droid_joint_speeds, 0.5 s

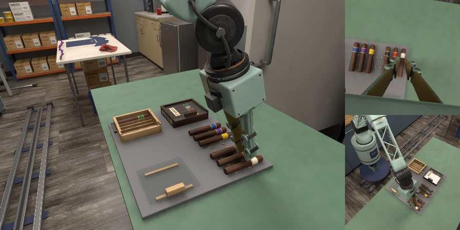R joints 18 43 91 11 29 -27, 941 -266 881, 31 0 -95, -1 -100 0, 23. Torso joints 22. Camera 586 -639 1261, 33 81 -49, 91 -40 -5

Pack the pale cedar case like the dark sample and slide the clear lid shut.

[0.00, 0.04, 0.01, 0.02, -0.05, -0.03, 0.87, 0.000]
